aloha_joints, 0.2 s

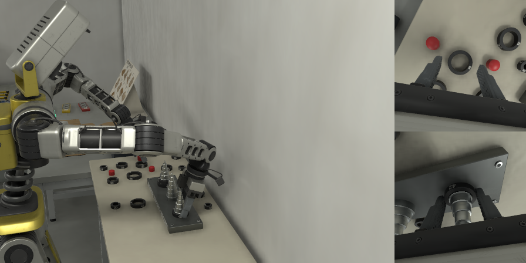R joints 92 23 -119 66 -61 81 -141, 471 -164 39, -36 3 -93, -7 -100 0, 55. L joints 99 64 -125 115 -121 58 -102, 441 313 44, 34 9 -93, 26 -96 0, 64. Torso joints 460. Base. Camera 51 -1527 813, 31 89 -33, 94 -33 0
[1.735, 1.123, -2.182, 2.012, -2.109, 1.010, -1.782, 0.58, 1.601, 0.396, -2.085, 1.147, -1.065, 1.409, -2.462, 0.50, 0.460, 0.000, 0.000, 0.000]

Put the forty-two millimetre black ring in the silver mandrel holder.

[1.690, 1.101, -2.186, 1.983, -2.143, 0.978, -1.757, 0.58, 1.599, 0.395, -2.085, 1.145, -1.066, 1.408, -2.462, 0.64, 0.460, 0.000, 0.000, 0.000]
